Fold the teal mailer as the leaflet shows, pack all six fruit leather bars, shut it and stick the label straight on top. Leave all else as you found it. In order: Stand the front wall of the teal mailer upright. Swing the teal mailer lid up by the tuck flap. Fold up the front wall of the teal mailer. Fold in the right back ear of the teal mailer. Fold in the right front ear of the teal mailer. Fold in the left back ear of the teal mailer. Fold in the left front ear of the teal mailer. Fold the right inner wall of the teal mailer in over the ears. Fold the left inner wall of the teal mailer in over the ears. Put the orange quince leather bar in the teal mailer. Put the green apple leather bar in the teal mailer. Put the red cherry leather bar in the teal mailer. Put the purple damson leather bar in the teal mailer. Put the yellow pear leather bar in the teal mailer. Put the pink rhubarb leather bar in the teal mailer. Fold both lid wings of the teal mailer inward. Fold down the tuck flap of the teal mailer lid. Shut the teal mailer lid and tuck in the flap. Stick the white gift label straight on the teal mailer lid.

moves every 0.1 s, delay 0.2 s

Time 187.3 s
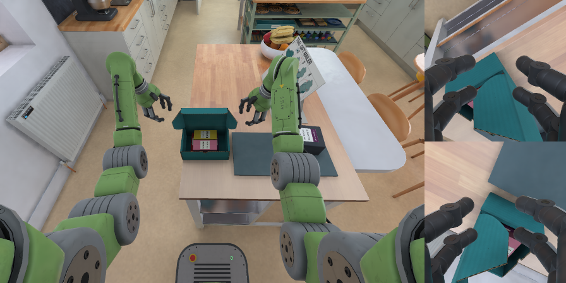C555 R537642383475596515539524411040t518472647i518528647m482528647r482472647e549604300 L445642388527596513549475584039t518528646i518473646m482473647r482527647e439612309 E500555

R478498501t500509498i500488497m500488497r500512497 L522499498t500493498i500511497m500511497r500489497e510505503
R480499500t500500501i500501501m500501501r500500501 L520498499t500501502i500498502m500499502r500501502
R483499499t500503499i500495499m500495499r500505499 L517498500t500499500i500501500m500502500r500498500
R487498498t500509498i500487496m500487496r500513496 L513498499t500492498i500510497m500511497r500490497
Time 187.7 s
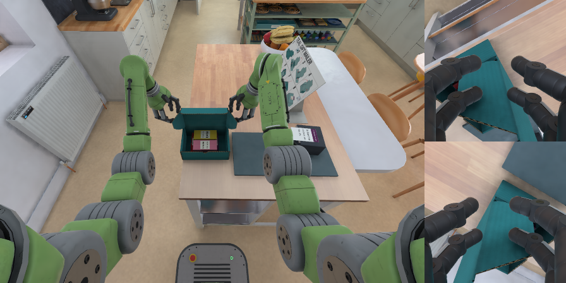C555 R525641387474596514544524413028t518477646i518522645m482522646r482478646e545603304 L456642386526596514543475587027t518522645i518479645m482479645r482521645e445615307 E500555

R492500497t500519492i500473488m500472488r500527488 L509501497t500480492i500526489m500527488r500474488
R494500496t500518493m500473488 L507500496t500482493r500475489
R495499496t500514493i500481490m500474486r500522488 L506499496t500483492i500524488m500528485r500474486
R494499495t500504499i500495499m500485493r500509496 L506499495t500495498i500508497m500516492r500487494
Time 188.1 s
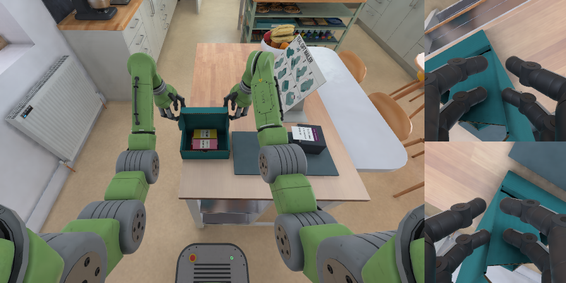C555 R520641387475596514544524413003t518488643i518507641m482513644r482490643e542603304 L461641386526596514543476587007t518513643i518490642m482487644r482511643e447614307 E500555

R494499495t500496502i500505503m500494498r500499501 L507499495t500503501i500498502m500507497r500498499
R493500494t500489504i500514506m500503502r500489504 L508500494t500509503i500488505m500498501r500508503
R494502492t500489503i500515505m500505502r500487505 L508502492t500512504i500484506m500494503r500512505
R496506489500500501500t500496501i500506502m500497499r500495502 L506506490t500504502i500493503m500501500r500504502
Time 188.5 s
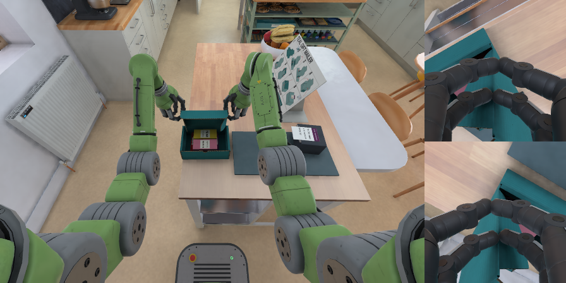C555 R519641386475596514544524413000t518490642i518503640m482512643r482496641e542603303 L462641385525596514544476587000t518509642i518497640m482490643r482505641e448615306 E500555

R499508488t500511495i500486493m500481491r500514493 L503508488t500490496i500513493m500518492r500485493
R499509488t500522490i500471484m500469483r500530484 L502509488t500477489i500530482m500532482r500469482
R499510488t500520490i500472484m500468482r500530482 L501510488i500527484m500532482
R500510489t500506497i500490495m500479489r500520490 L500510488t500495497i500508496m500520490r500481490
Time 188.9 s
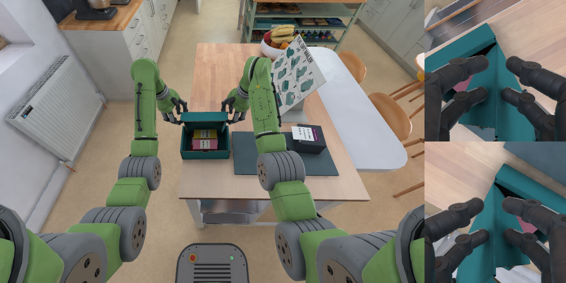C555 R518643383474596514544525414016t518482645i518514644m482516645r482486645e542606300 L464643383526596514544475587016t518517645i518486645m482485645r482514645e448618304 E500555

R501511489t500499500i500499500m500488495r500511495 L499511489t500501500i500499501m500511495r500490496
R502511490t500498500i500502501m500491496r500508497 L499511490t500502501i500497502m500508496r500492498
R503510492t500494503i500509504m500498500r500501501 L498510491t500506503i500490505m500502500r500500502
R503509493t500489504i500518506m500507502r500491504 L498509493t500511504i500483506m500494502r500509504
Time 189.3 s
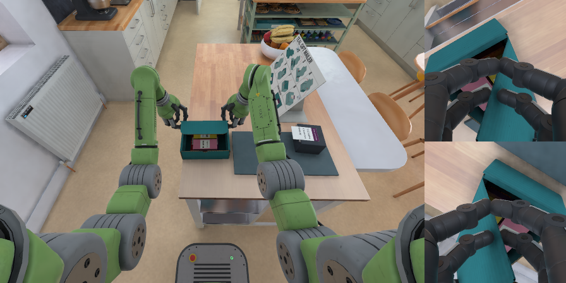C555 R517646379473595515543525414000t518491641i518502639m482510643r482491642e542610296 L464646379526595515543474587000t518509641i518498639m482490643r482510642e448621300 E500555

R503507494t500489504i500518506m500509502r500488504 L499508493t500512504i500483506m500492502r500511504
R502505495t500493503m500509502r500488504 L500505494t500508503m500491502r500511503
Rm500507502r500491503 Lt500503501r500508502
Ri500502501m500505501r500494502 Li500499500m500495501
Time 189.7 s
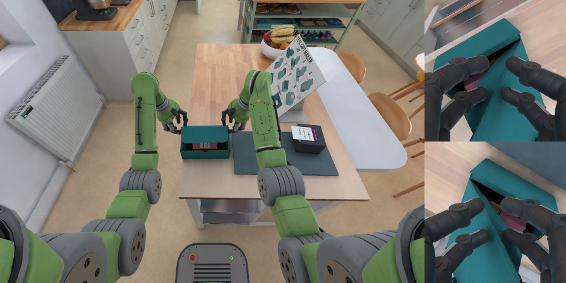C555 R518649375474595514544525414020t518480645i518517645m482517646r482484645e542613293 L464650375526595514543475587020t518519645i518483645m482483646r482517645e448624297 E500555

Lt500499500
Rt500501500i500499500m500501500r500499500 Lt500499500i500501500
Rr500501500 Lm500499500r500499500
Rm500499500r500502500 Lm500501500r500497499
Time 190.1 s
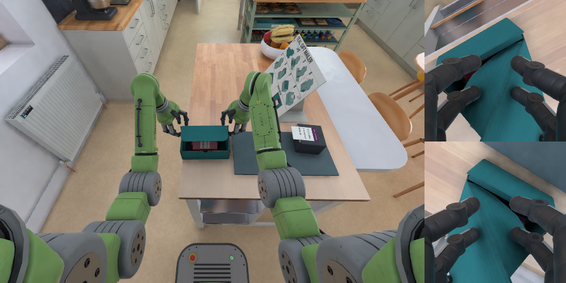C555 R518650374474596514544525414028t518478647i518522647m482524647r482475648e542613292 L464650374526595514543475587028t518522646i518478646m482477647r482525647e448624296 E500555

Rm500498500r500503499
R504496497t500497500i500502500m500501500r500500499 L500500498500501500500t500502500i500497500m500499500r500499499
R511491495m500501499r500500499 L499500497501503501500
R517486494t500495500i500505500m500503499r500497499 L498500497501505501500t500505500i500495500m500496499r500502499
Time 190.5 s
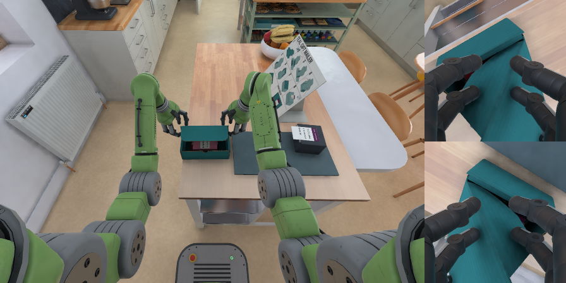C555 R518650374474596514544524414027t518479647i518521646m482524647r482475648e542613292 L464650374526596514543475587027t518521647i518479647m482476647r482525647e448624296 E500555

R520484494r500498500 L498500496501505501500
R519484494t500496500i500505500m500504500r500496500 L498500496502505501500t500505500i500495500m500495499r500502499
R516484493500502499500t500497500i500504500 L498500497502505501500m500497500
R507480489501509497500t500495500i500505500m500505500r500495500 L498500497501504501500t500505500i500495500m500496500r500501499
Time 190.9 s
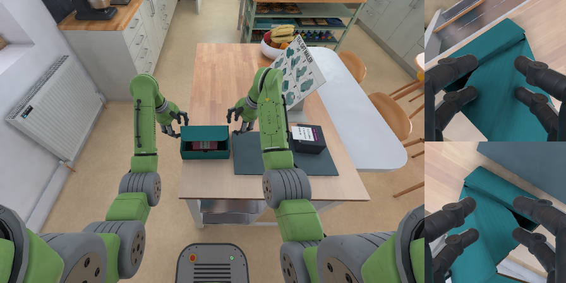C555 R525644372474595514544525414036t518474647i518526647m482526646r482474647e545611291 L463650373526596514549475583036t518526647i518474647m482473646r482530647e448625296 E500555

R495475483502520494500i500504500 L498500496i500496500
R486471479502527491500t500496500i500504500m500504500r500496500 L498500495t500505500i500495500m500496500r500501500
R481470478502529491500t500497500i500504500m500504500r500496500 L498500495
R472476482503524493500t500496500i500505500m500505500r500495500 L498500496t500503500i500496500m500497500r500499500
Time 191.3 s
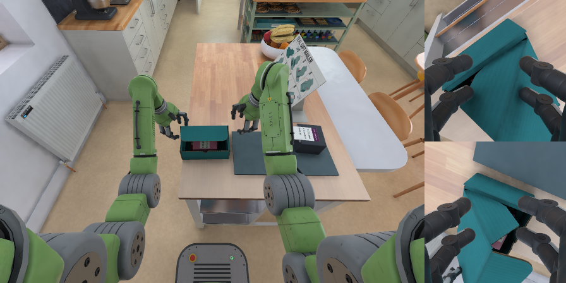C555 R527635367483596521527525407046t518469647i518531647m482531646r482469647e544610286 L462651373525596514553474581046t518531647i518469647m482469646r482535646e447625294 E500555

R459487488503515495500 Li500498500
R449496494503507497500t500496500i500504500m500504500r500496500 Lt500502500i500498500m500498500r500498500
R442501497503502499500i500503500 L500500499r500497500
R447506497503500500500t500497500m500502500r500497500 L499500498r500496500
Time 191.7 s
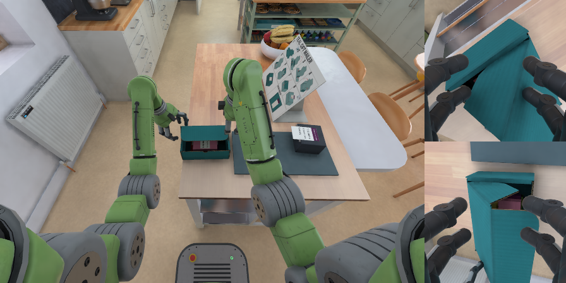C555 R513627362499596528501528404054t518465647i518535647m482536646r482465647e536607282 L461651372526596514553474581053t518534647i518466647m482466646r482538646e447626295 E500555

R464510496503500501500i500502500
R478515495504500501500m500501500r500499500 Lr500495500
R487519495504499501500
R493523496506499501500 L502500497r500494500
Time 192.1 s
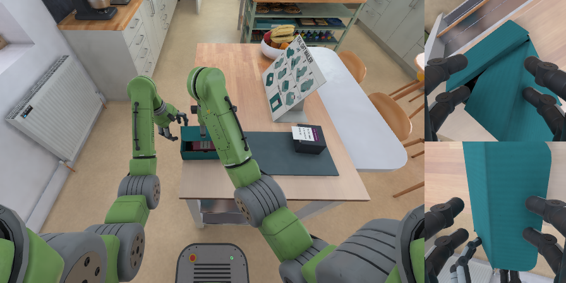C555 R495630361501595531500531405060t518462647i518538647m482537646r482462647e527609283 L461651372526596514553474581055t518536647i518465647m482465646r482538647e448626294 E500555

R497524499509500501500 L501501496r500494500
R499525502509500501500 L501502495r500494499
R500524504507500500500 L500503494
R501525504504500500500 L500506493
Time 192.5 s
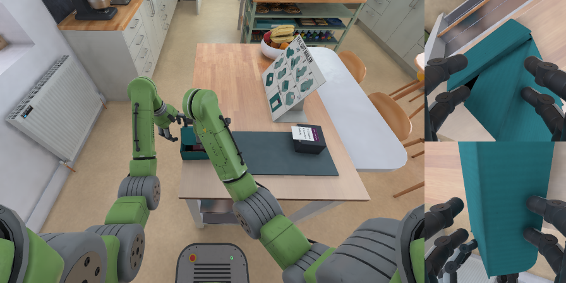C555 R491640361500591541501541409061t518462647i518539647m482538646r482462647e527619278 L461651371525596514553474581055t518536647i518465647m482465646r482536647e447626294 E500555

R501525502 L500508491
R501523499 L501509491
R501520496i500499500m500499501 L501510492
R501511491 L501509493r500497500
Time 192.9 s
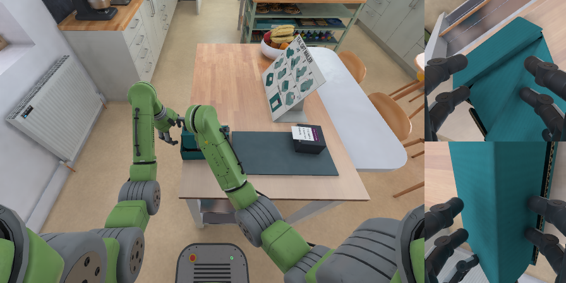C555 R491650363500589545501545411062t518462647i518539647m482539646r482462647e529626275 L461654369525596514553474581055t518536647i518465647m482465646r482535646e447628291 E500555

R501497486i500498500m500498501 L501506495
R504486486499500500500m500498500 L501506495
R509477492497500500500i500499500 L501506495
R514471497496500500500 L501507495
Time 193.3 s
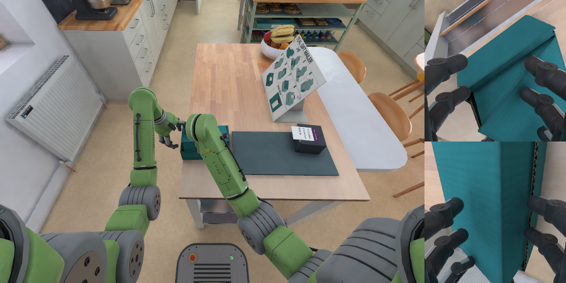C555 R491654359499589545501545411061t518462647i518539647m482539647r482462647e530628271 L461657367526596515553474581055t518536647i518465647m482465646r482535646e447631288 E500555

R516469500495500500500 L501508496r500496500
R520471501494500500500t500503500i500497500m500496500r500503500 L501508496
R528477502494500500500t500508499i500489499m500489498r500511499 L501508496
R535484502494500499500t500504500i500496500m500496500r500504500 L501508497
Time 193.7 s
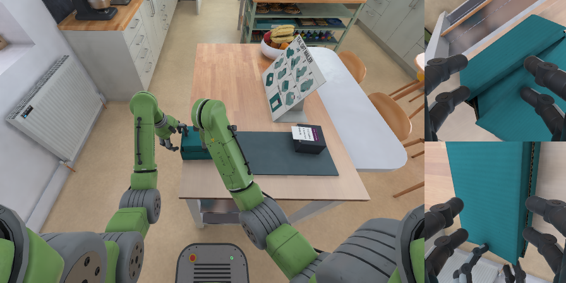C555 R497642357499592540501540408060t518462647i518538647m482538647r482462647e531623273 L461660365526596514553474581055t518536647i518465647m482465646r482536647e447633286 E500555

R541489503494500499500t500509499i500487498m500487498r500513498 L501508497
R541491503495500500500t500501500i500500501m500501500r500500501 L501507497
R537492503495500500500m500501500r500499500 L501506498
R526495502496500499500i500504501 L501507498
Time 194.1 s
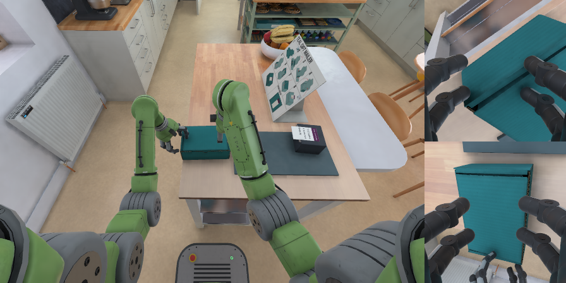C555 R512635359499595532501532405043t518470646i518528646m482528646r482471646e535617277 L461664364526596515553473581055t518536646i518465647m482465646r482536647e447634285 E500555

R512498501
Lr500496500
R500499500
Lt500499501
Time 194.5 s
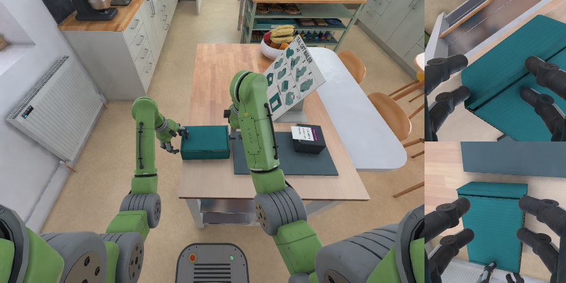C555 R521634360499596527501528404047t518468646i518531647m482531646r482468646e538613279 L461664365526595516553472580055t518536646i518465647m482465646r482536647e447635284 E500555

R501500500500501500500 Lr500496500
R504502501501502498500
R511504504502504495500e500500499
R518506507503506492500e500501499
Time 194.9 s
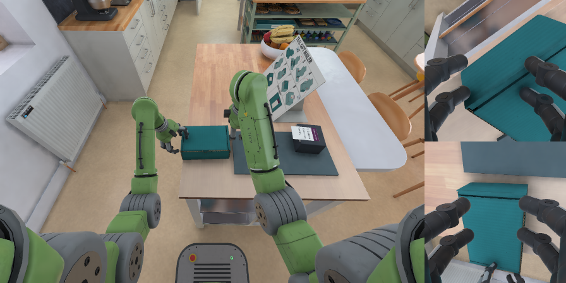C555 R521634360500596528500528404047t518468646i518531647m482531646r482468646e538613279 L461664365526595516553472580055t518536647i518465647m482465646r482535647e447635284 E500555

R526507510504509489500e500503500 Lt501498501
R534508512505511485500e500505499
R540506514508512481500e499506499 Lt501498500
R546502514510513477500 Lr500498499
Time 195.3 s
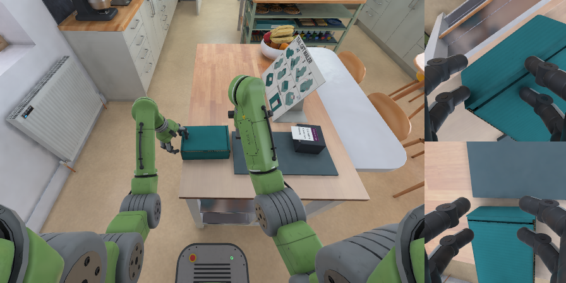C555 R531637364516594531494532406047t518468646i518531647m482531646r482468646e538614279 L461664365526595516553472580055t518536647i518465647m482465646r482535647e447635284 E500555

R550497514512514474500
R551489514514513470500 L500506498
R550481514516512467500 Lr500499500
R544472514518509464500e499511496 Lr500501500
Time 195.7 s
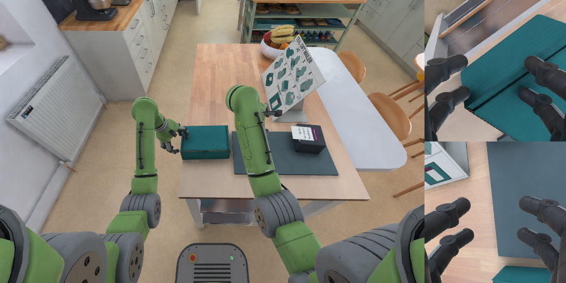C555 R552636370552577537490548413047t518468646i518531647m482531646r482468646e538617278 L461664365526595516553472580055t519536646i518465647m482465646r482533646e447635284 E500555

R534463514520504461500
R518455515520499459500
R501451517520493457500 Lr500501501
R480451520518487456500 Lt500497501r500502501
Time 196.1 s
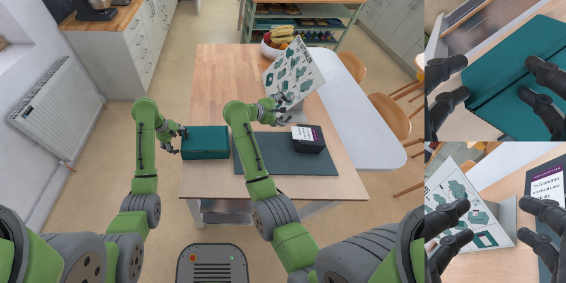C555 R570622376585528544514569429047t518468646i518531647m482531646r482468646e538623277 L461664365526595516553472580055t519536646i518465647m482465646r482534646e447635284 E500555

R459457522515481456500
R441466523510476458500
R426479523505473459500
R418493521499471461500 Lt500496500
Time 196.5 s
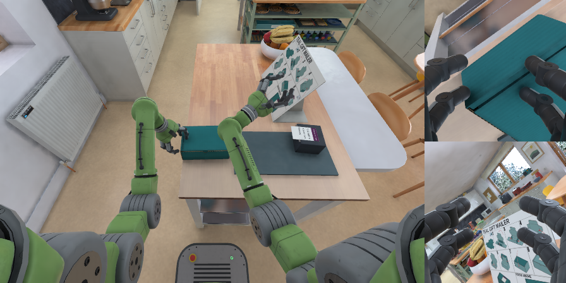C555 R562603384576472558561561450047t518468646i518531647m482531646r482468646e538629275 L461664365526595516553472580056t519537647i518465647m482465646r482535647e447635284 E500555

R415507518494471463500
R418520515489473465500
R427532512485477466500
R439541509482481467500
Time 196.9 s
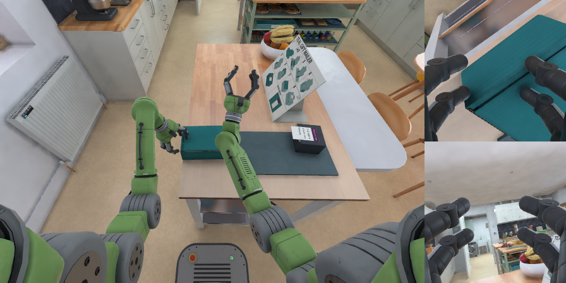C555 R523599395516443581599509487047t518468646i518531647m482531646r482468646e538633272 L461664365526595516553472580055t518536647i518465647m482465646r482535647e447635284 E500555

R455548507480486468500
R472553507478492470500
R490558507477497470500
R507559506476502471500e503501498 Lt500496499
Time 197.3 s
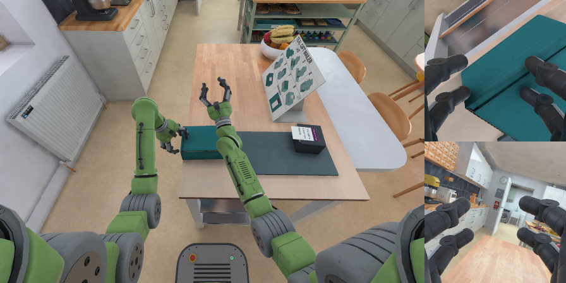C555 R499618400475470592592464514047t518468646i518531647m482531646r482468646e539634270 L461664365526595516553472580055t518536647i518465647m482465646r482535647e447635284 E500555

R523556505477507472500
R538550503479512473500 Lt500495499
R550543500480515474500
R560536497481518476500
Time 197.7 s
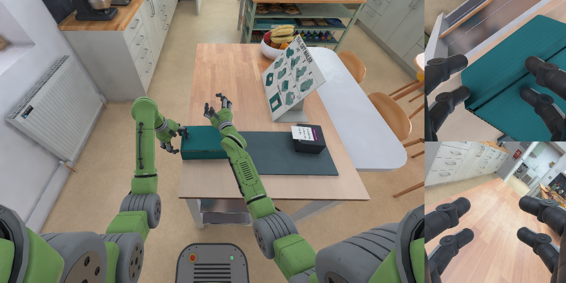C555 R504643403477513596572436526047t518468646i518531647m482531646r482468646e540634268 L461664365526595516553472580055t518536646i518465647m482465646r482535647e447635284 E500555

R564527493483520478500 Lt500495500
R567522487485521479500
R565511485489521480500 Lr500500499
R562503483491521481500
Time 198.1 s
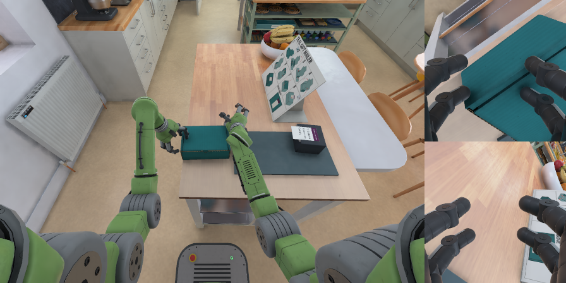C555 R527657401506539592557423528047t518468646i518531647m482531646r482470646e542633269 L461664365526595516553472580055t518536646i518465647m482465646r482536647e447635284 E500555

R556497481492520483500
R549493480494519485500
R543489480495517486500 Lt501495501r500500501
R536488481496515488500 Lt501494501
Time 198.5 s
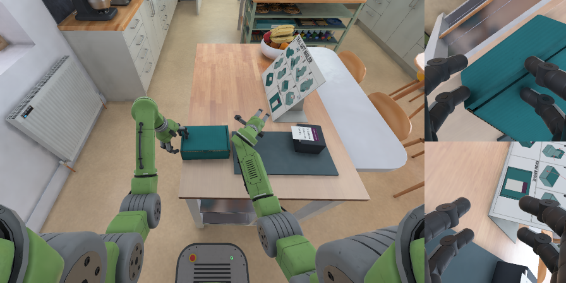C555 R557659392547544577541412525047t518468646i518531647m482531646r482468646e543633269 L461664365526595516553472580055t518536646i518465647m482465646r482536646e447635284 E500555

R529488483498513490500
R522490486499511492500
R516492490499508494500
R510494493499505496500
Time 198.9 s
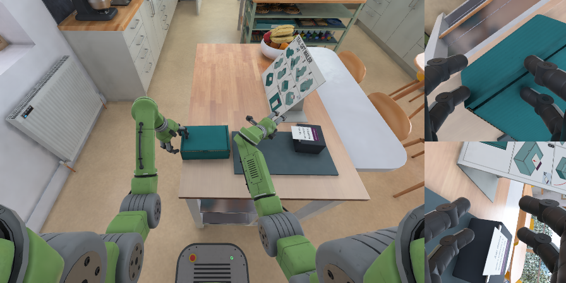C555 R573654384568537563531407522047t518468646i518531647m482531646r482468646e543633269 L461664365526595517553472580055t519536647i518465647m482465646r482536647e447635284 E500555

R505496496499503497500
Lt500495499
hold
hold
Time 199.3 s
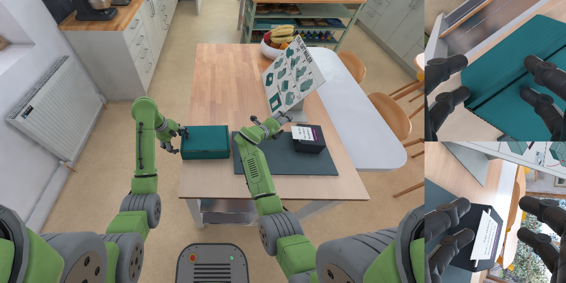C555 R577652381574534557527406521047t518468646i518531647m482531646r482468646e543633269 L461664365526595517553472580054t519535647i518465647m482465646r482536647e447635284 E500555

hold
R500500500
Lt499496500
R499500500
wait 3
